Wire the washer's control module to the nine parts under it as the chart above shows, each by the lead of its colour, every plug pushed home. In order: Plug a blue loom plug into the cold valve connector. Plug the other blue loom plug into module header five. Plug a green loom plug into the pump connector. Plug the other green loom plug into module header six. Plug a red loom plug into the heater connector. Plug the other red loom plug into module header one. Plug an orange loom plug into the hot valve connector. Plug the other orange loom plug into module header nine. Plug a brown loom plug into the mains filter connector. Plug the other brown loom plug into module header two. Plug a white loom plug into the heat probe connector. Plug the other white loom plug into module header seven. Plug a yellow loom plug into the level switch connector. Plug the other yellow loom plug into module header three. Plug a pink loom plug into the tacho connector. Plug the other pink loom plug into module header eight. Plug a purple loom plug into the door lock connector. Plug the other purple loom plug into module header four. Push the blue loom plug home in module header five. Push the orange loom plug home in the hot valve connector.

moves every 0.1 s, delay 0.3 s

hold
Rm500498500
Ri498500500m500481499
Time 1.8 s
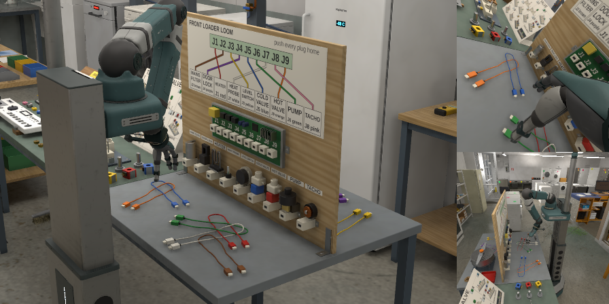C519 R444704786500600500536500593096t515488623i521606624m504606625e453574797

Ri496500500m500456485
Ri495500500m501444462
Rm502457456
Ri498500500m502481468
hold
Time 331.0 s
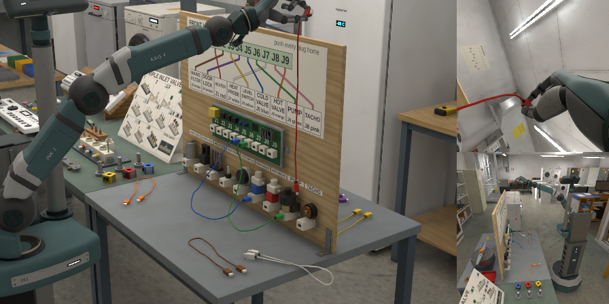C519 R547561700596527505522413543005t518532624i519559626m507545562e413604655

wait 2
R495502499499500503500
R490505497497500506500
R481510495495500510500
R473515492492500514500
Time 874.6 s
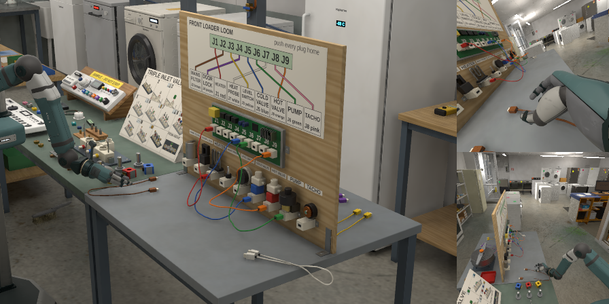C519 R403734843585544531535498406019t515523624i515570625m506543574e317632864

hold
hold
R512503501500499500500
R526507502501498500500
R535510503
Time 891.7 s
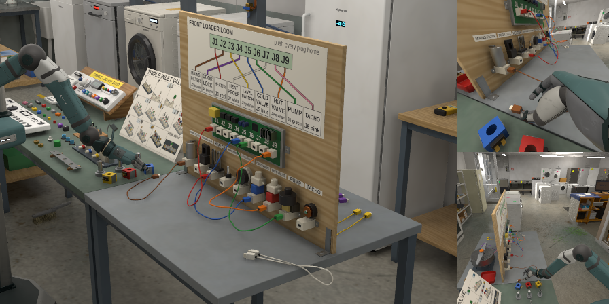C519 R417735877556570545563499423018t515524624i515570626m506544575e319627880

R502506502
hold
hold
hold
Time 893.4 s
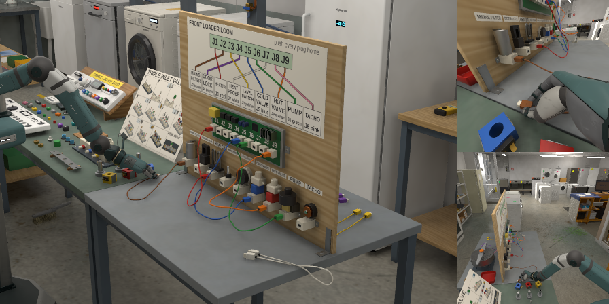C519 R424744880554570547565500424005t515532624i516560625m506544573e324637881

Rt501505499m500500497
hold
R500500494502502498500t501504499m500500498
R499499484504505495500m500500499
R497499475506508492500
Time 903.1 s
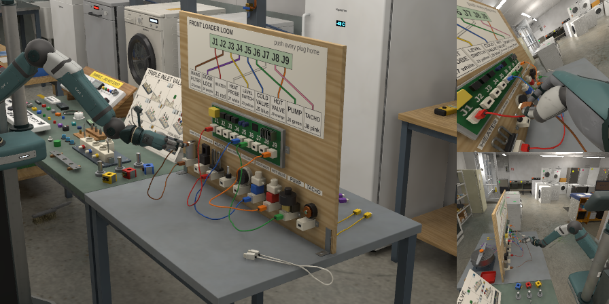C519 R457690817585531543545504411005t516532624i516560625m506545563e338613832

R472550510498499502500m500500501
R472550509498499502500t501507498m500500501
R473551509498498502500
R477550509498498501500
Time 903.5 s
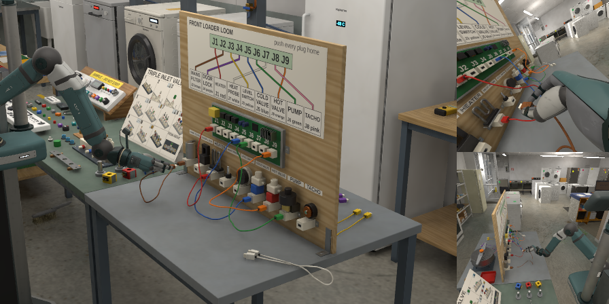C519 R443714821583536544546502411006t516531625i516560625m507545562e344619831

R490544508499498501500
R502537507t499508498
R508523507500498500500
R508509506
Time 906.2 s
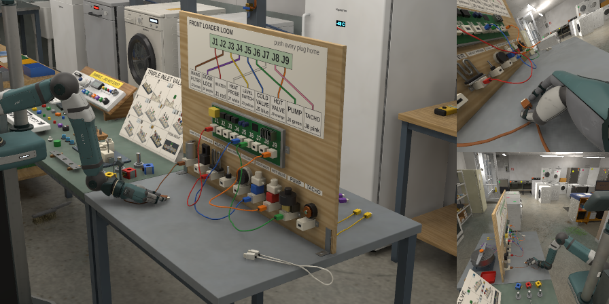C519 R436744828580539546550500413017t516524624i516568626m507544565e357641831

Rm500500502
Rm500500501
hold
R501500500
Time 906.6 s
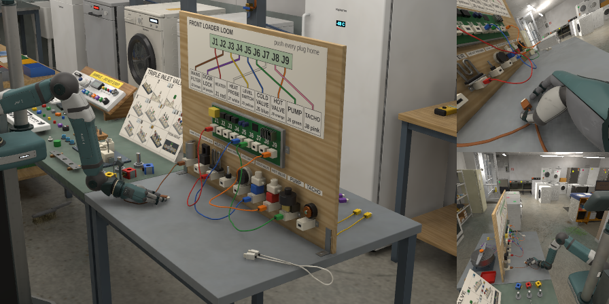C519 R436744828580539546550500413018t515523624i515571626m507543573e357641831

R503499501500500501500
R504499501499499501500
R504499501499499501500
R503500501m500500501
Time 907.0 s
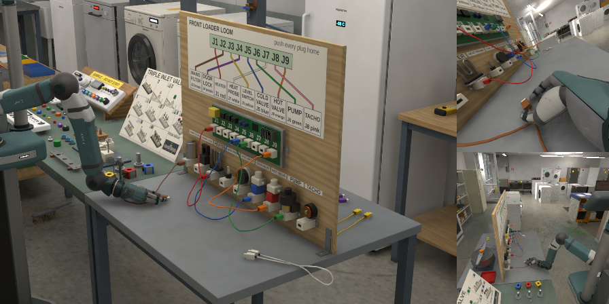C519 R436744828580539546550500413018t515524624i515570626m507543573e357641831

hold
hold
R500500500
Rt500501500i500498500
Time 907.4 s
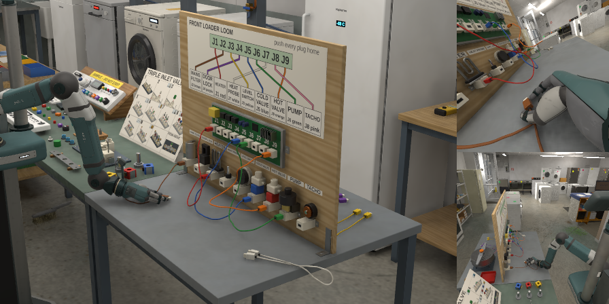C519 R437744828579540546551500414018t515524624i515570626m507543574e357641832

Rt500505500i500494500
hold
Rt500505500i500494500
Rt500504500i500494500
Rt499504500i500494500
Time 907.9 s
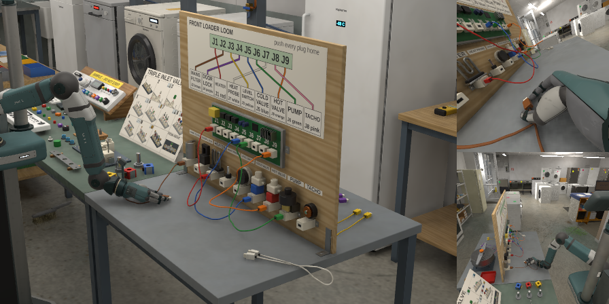C519 R438744828579540547551500414016t515525624i515568626m507543574e357641832

Rt499504500i500498500
Rt500504499i501495498
Rt501508498i502490497m500500497
Rt500506498i501492498
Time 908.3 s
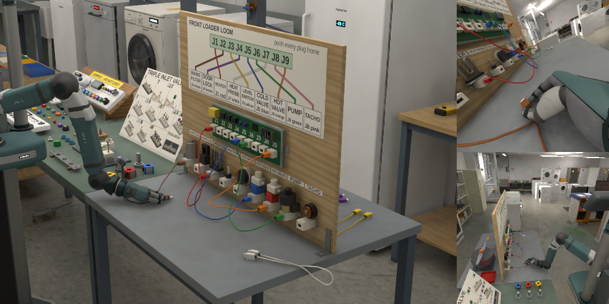C519 R438744828579540547551500414008t515530625i515562626m507543574e357641832

Rt500505499m500500497
Rm500500497
Rt500505499m500500497
Rm500500497
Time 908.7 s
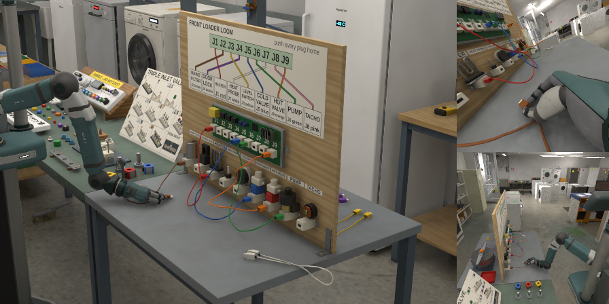C519 R438744828579540547551500414003t515532624i516557625m507543572e357641832

Rt501506499i501495499m500500497
Rm500500497
Rt500507498
Ri501494498m500501498
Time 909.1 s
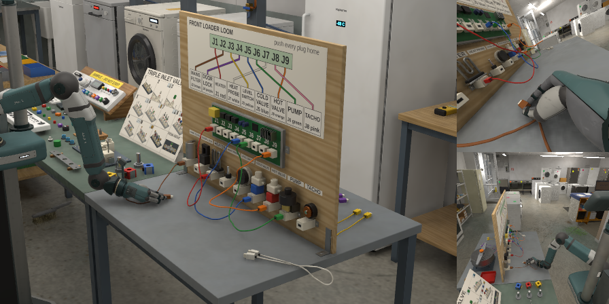C519 R438744828579540547551500414003t515532624i516556625m507544569e357641832

Rt500508498
hold
Ri501494498
hold
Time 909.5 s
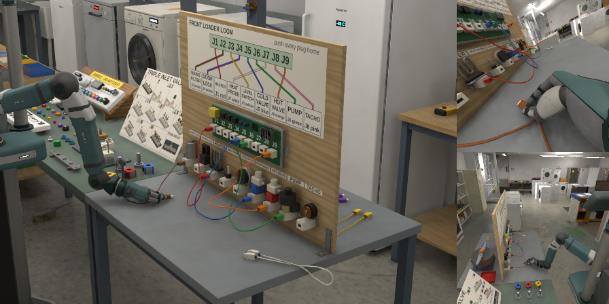C519 R438744828579540547551500414002t516533624i516556625m507544566e357641832

Rt500508498i501493498m500500499
hold
Rm500500498
Rt500509498i501492498
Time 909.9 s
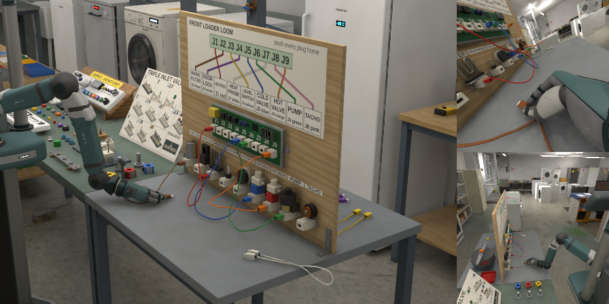C519 R438744828579540547551500414002t516533624i517556625m507545565e357641832

Rt500509497
Rt500510497i501492497
R498497500i501491497
R494492499t501511497
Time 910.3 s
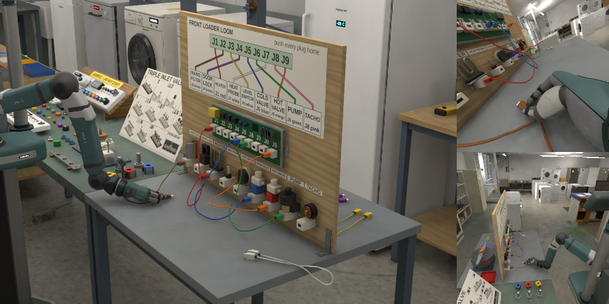C519 R438744828579540547551500414001t515533625i516555625m507545564e357641832

R489489503499499501500
R483487510499498502500
R481488516499497502500t502511497i502490497
R482490520499496502500i502490496
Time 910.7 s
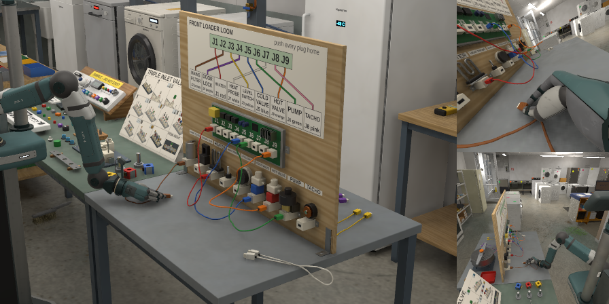C519 R436743828579540546551500414000t515534624i516554625m507545563e356639832

R485494523498495502500t501510497
R487498525498495502500t501508497i501492497
R488500527499494502500t500505499i500496499
R489501528499494502500t500504499i500497499m500500501
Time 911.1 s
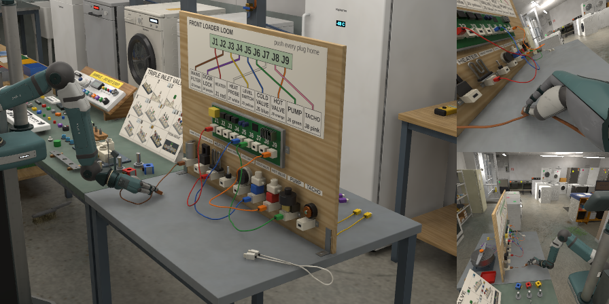C519 R429738834576544549554500416000t515537624i517552625m507545563e353632835

R492503528499494502500m500500502
R494506528499494502500t501504499i501496499m500500503
R496508527499494501500
R498510526499494501500
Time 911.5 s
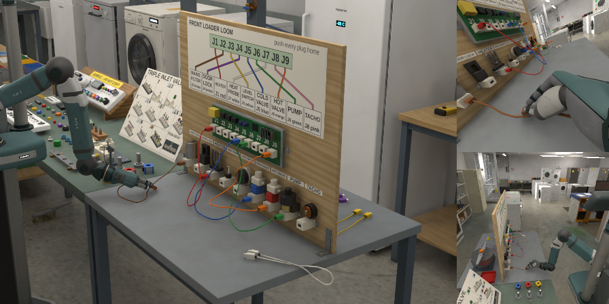C519 R424738845570547554561500421000t515537624i517552625m507545563e352629840

R497511520499496501500t500504499i500497499
R494510509t500505499i500496499
R494506501t501506498i501494498m500500499
R496502500500500500500t501507498i501493497m500500498
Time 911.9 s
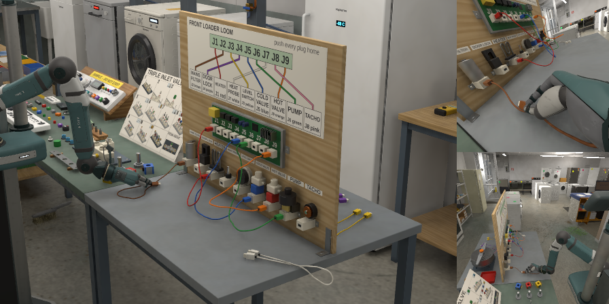C519 R422741857564549559567500426000t515538624i517550625m507545566e353631846

R499500500t501509498i502491497m500500497
Rt501509497i501491497
Rt501506498i501494498m500500498
R499491500t500502499i500498499m499500500
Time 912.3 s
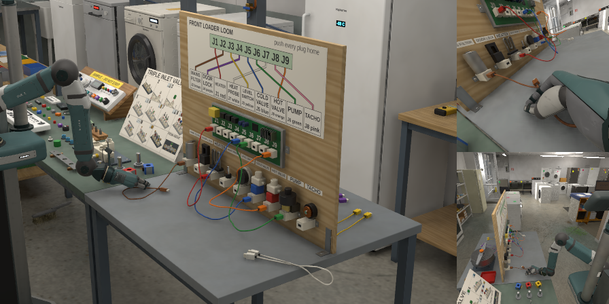C519 R420744859563550560569500427000t515539624i517550625m507545565e354633847

R499477500t500493500i499509501m500499505
R498461503497498503500t500486500i498519501m500501508
R495450508492495507500t500485500i498519500m500499510
R490448513488491510500i499514500
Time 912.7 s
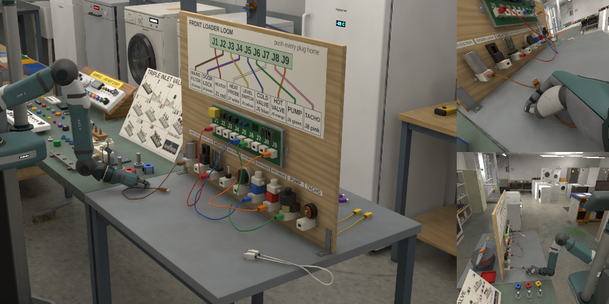C519 R420743859563550560569500427000t515539624i517550625m507545563e353632847

R487453517484488513500
R487457520483485515500
R487459520483484516500
R487461521483483516500
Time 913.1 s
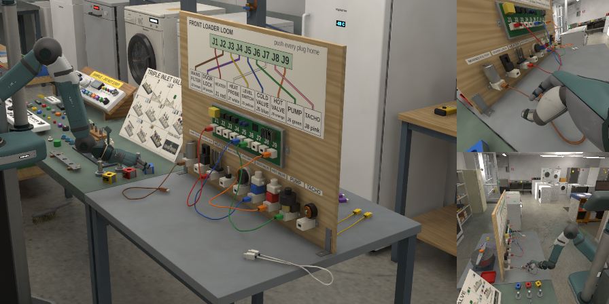C519 R417724862554561558574499432016t515525624i515568626m506544573e338611848

R487462521484482515500
R487463520485481514500
R488465520486481514500
R489470518489484512500
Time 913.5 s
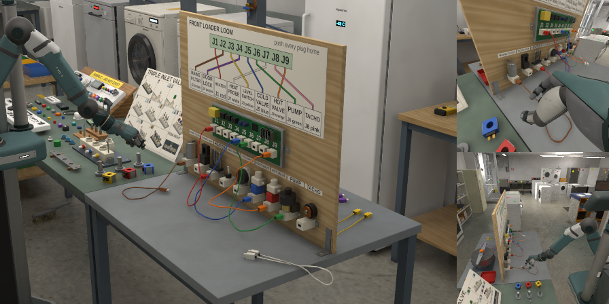C519 R411709869529582550585502448019t515523624i515571626m506543574e316595849

R492478514492487510500
R495487508495492506500
R498495504
hold
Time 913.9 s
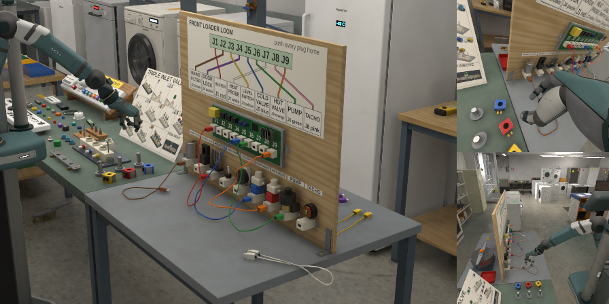C519 R404692877496594533596513474019t515523624i515571626m506543574e305591849

hold
hold
hold
B500500498
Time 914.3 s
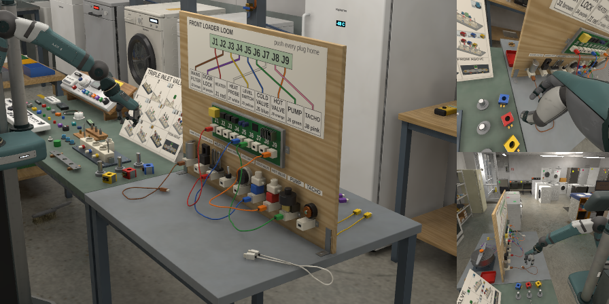C519 R403689879489595528596517480019t515523624i515571626m506543574e305591850

B500500490
B501500477
R500500499 B502500462
B502500449
R500500499 B502500439
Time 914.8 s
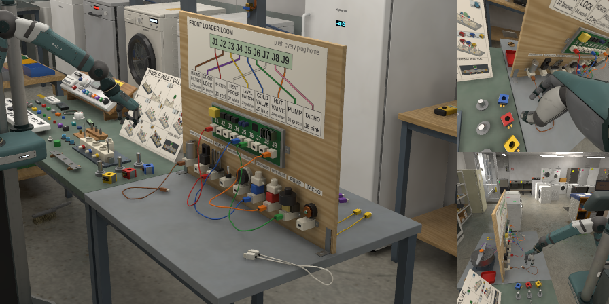C519 R403689878489595528596517479019t515523624i515571626m506543574e305591850

B503500433
R500500499 B503500429
B503500427
B503500428
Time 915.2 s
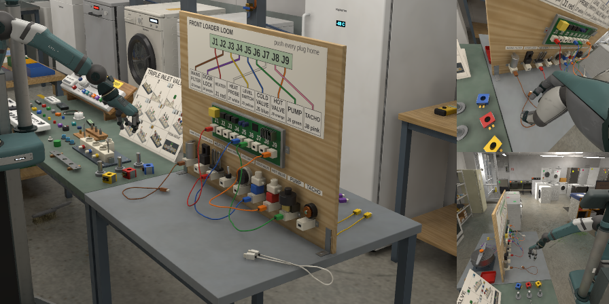C519 R405689861492595530593517468019t515523624i515571626m506543574e304591844

B503500434
B502500441
B502500452
B502500465
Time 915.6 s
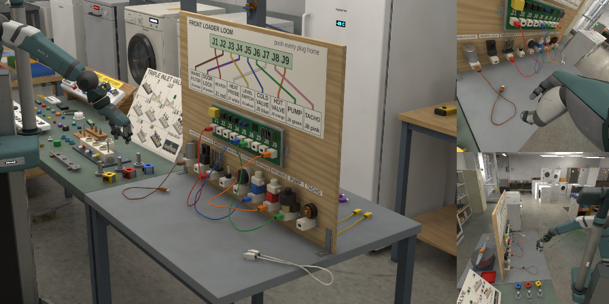C519 R403689827500595530583517446019t515523624i515571626m506543574e301591836

B501500479
R500500501 B501500494
B508500507
B519500518
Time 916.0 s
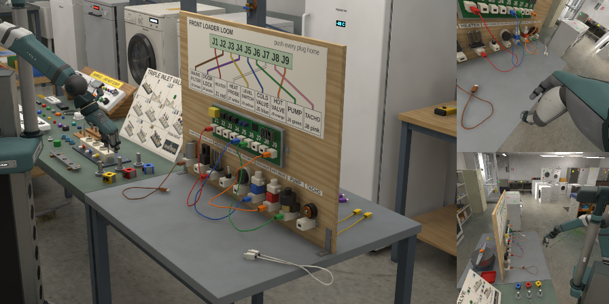C519 R398689808504595530574517435019t515523624i515571626m506543574e298591830

B530501526
R500500498 B540501535
R501500501 B550502542
B557502548
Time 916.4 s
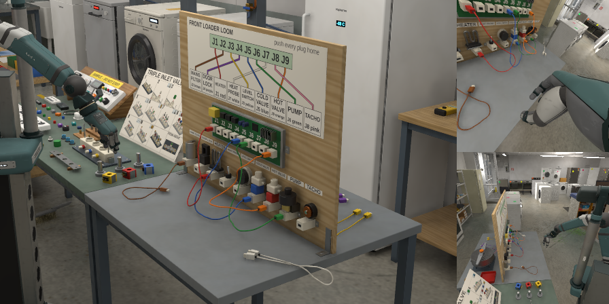C519 R397689805504595530574517435019t515523624i515571626m506543574e298591827

B562503552
R500500500 B564503555
B565503556
B564503555
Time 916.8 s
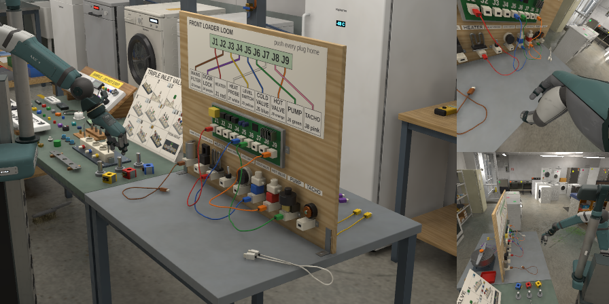C519 R404689801501595530581517444019t515523624i515571626m506543574e304591810

B560503552
B554503547
B547502540
B539502532
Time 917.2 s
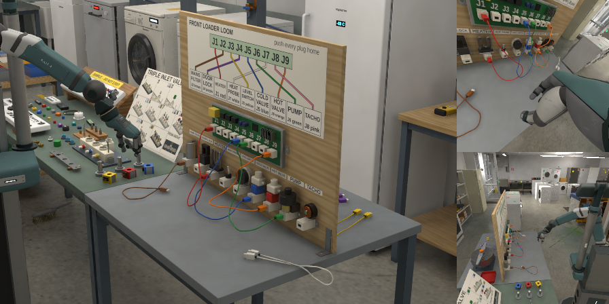C519 R417689796495595530590517460019t515523624i515571626m506543574e315591788

B528501523
B517501513
R499499501
hold
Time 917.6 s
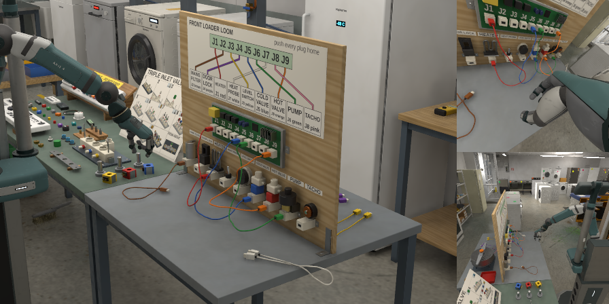C519 R426689794491595529594517472019t515523624i515571626m506543574e325591774

hold
hold
hold
hold
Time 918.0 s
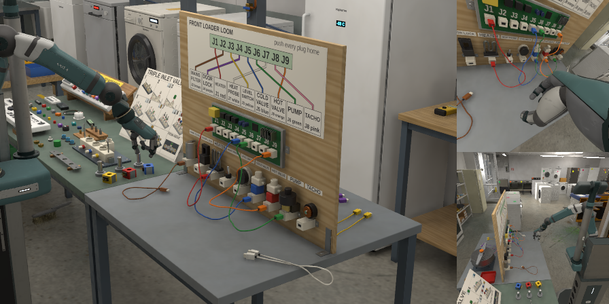C519 R428689793491595529595517474019t515523624i515571626m506543574e328591771

R500503507498494498500 B500500500
R500506515495487496500
R500509522492480493500
R499511528490476491500
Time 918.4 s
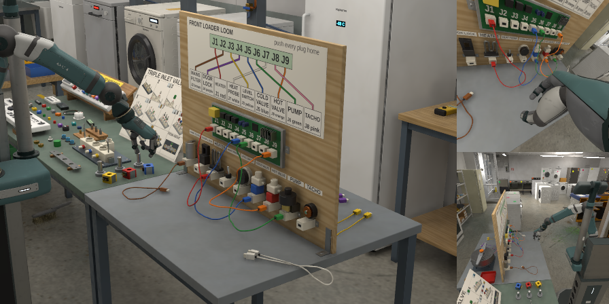C519 R427689793491595529595517474019t515523624i515571626m506543574e328591771

R498512530489474491500
R497512531489474490500
R496513532489475489500
R495513532489475489500
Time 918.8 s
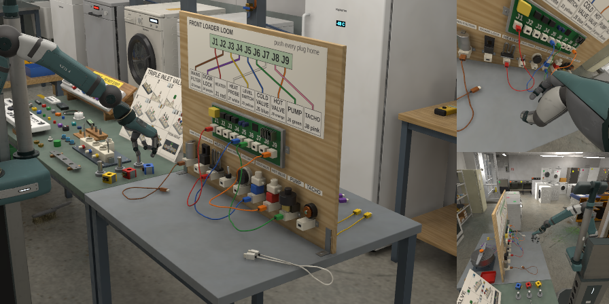C519 R428692800493598518599508495019t515523624i515571626m506543574e330592773

R494513532489475489500
R493513532489476488500
R492513532489476487500
R491513532488476487500
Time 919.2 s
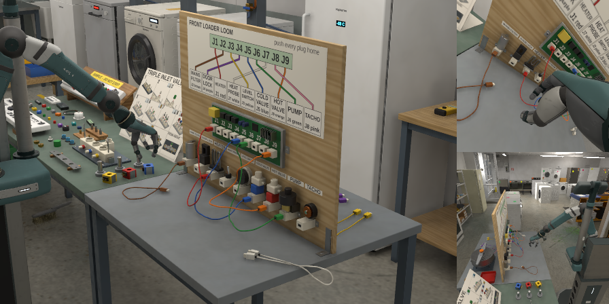C519 R427698814506600498593495538019t515523624i515571626m506543574e332593778

R490514532488476487500
R489514531488477486500
R488514531489477485500
R487516531489478485500
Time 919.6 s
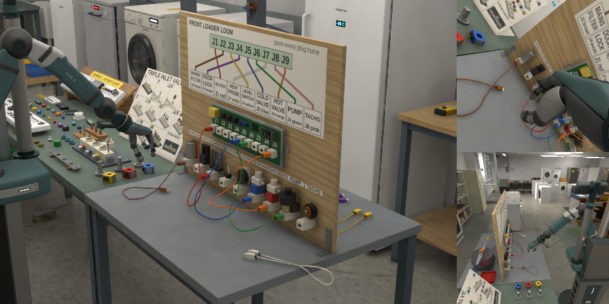C519 R425704826527595486571490570019t515523624i515571626m506543574e335595783

R485525529489479485500
R485534524490481486500
R488536513494488491500
R491531503
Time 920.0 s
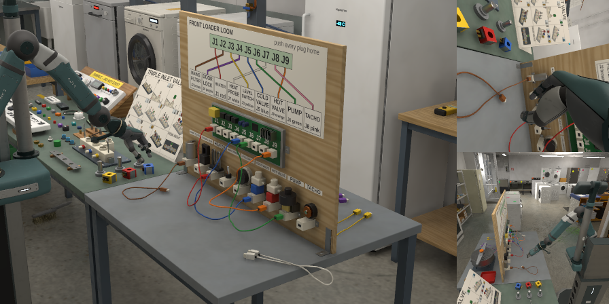C519 R423709838549585483544492589019t515523624i515571626m506543574e338599790

R495518500
R498506500
hold
R500499500500500500500
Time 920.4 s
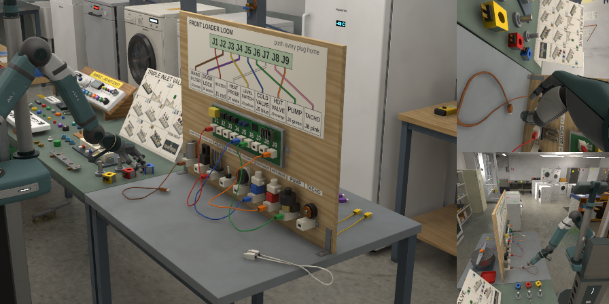C519 R418724846566574486523498597019t515523624i515571626m506543574e344606798

R502501500
R510507502499500499500
R519515504
R526521505499501499500
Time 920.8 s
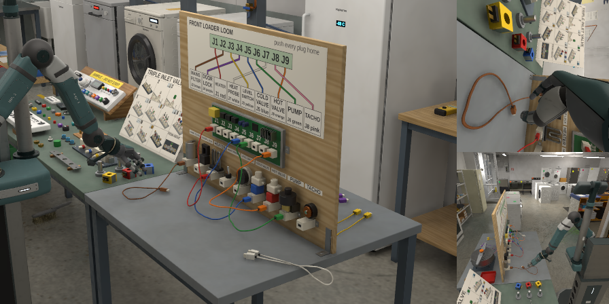C519 R418725846566574487523498597019t515523624i515571626m506543574e345607799

R530524505499501499500
R527526503499501499500
R522527501499501499500
R514521500
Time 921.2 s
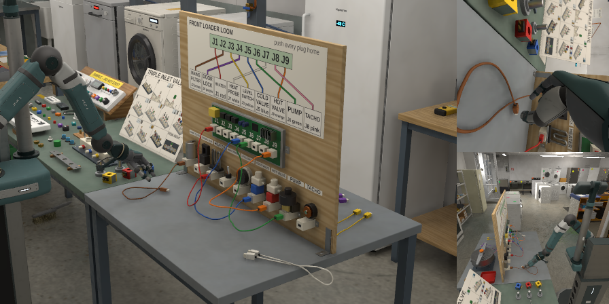C519 R427732847567573485523499597019t515523624i515571626m506543574e351613802

R507513499
R502506499
R501502500500500500500i500499500
hold
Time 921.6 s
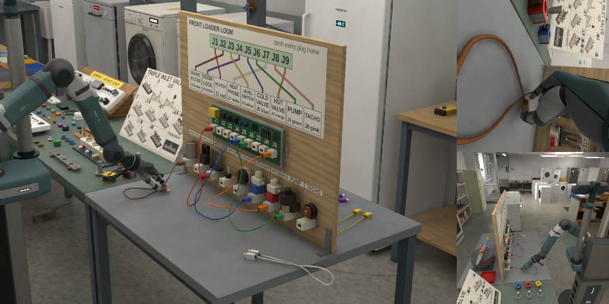C519 R435742847567572482525500597019t515523624i515571626m506543574e360624805

Ri500499499
R499499499
R497499499
R495500500
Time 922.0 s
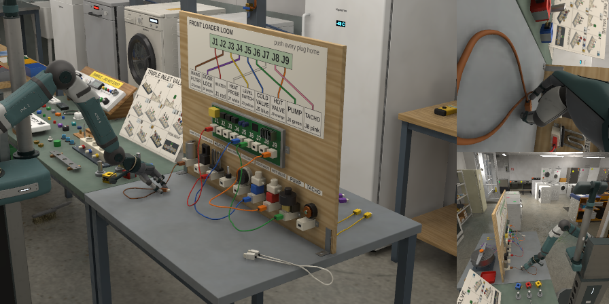C519 R436743847567572482525500597019t515523624i515570626m506543574e361625805

hold
Ri500500501
hold
hold
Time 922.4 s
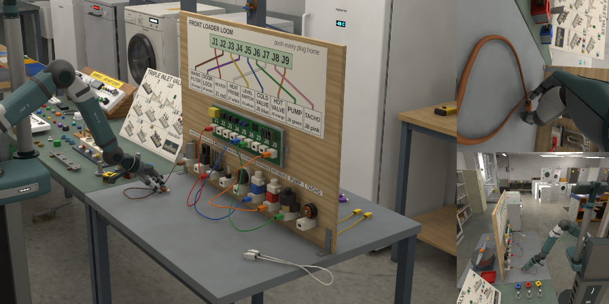C519 R435743847567572483525500597018t515523624i515570625m506543574e360625805

Rt500504501i500494500
Ri500493500
Rt500504500i500493499
Rt500505500i500493500
Rt500505500i500494500
Rt500505500i500495500
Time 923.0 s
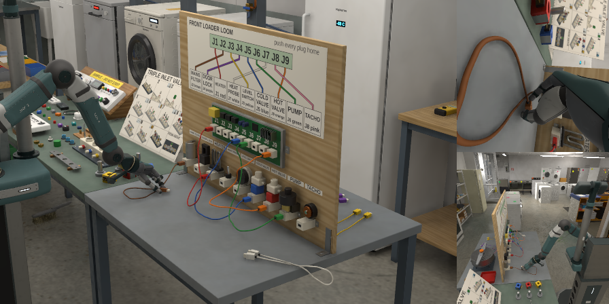C519 R434743847567572483525500597013t515526625i515565626m506543574e360625805

Rt500505500i501495500
Rt500505499i501494499
Rt501509498i502489497m500500498
Rt501513496i502485495m500500497
Rt501513496m500500497
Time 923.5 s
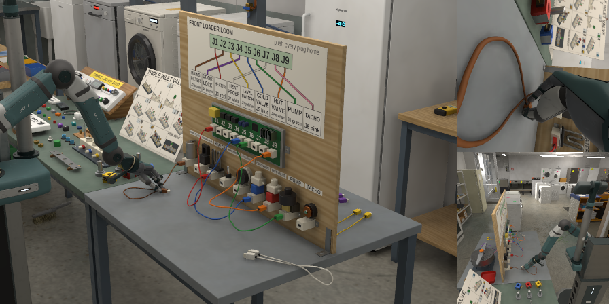C519 R434743847567572483525500597007t515530625i515560626m506543574e360625805

Rm500500497
Rm500500497
Rm500500497
hold
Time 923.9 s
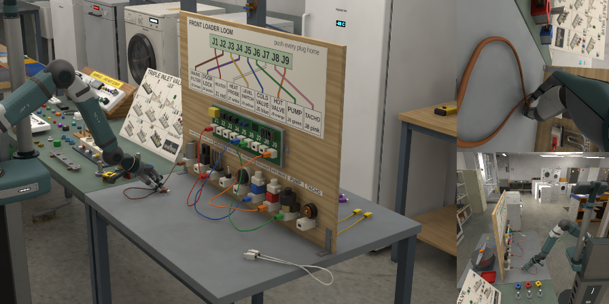C519 R434743847567572483525500597005t515531625i516559626m506543572e360625805

R500499499t502514496i503485495m500500497
R499494499t502515495i503484494m500500497
R498488501m500500497
R494484507500498500500i502483494m500500497
R490483514500497500500
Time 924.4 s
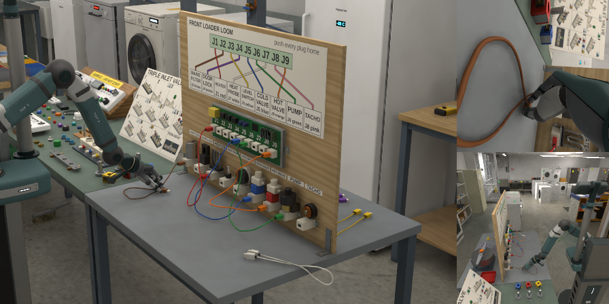C519 R434743847567572483525500597005t515531625i516559626m506544567e360625805

R488486521500496500500m500501498
R488491525500495500500
R489496529500495500500
R492499530500495500500
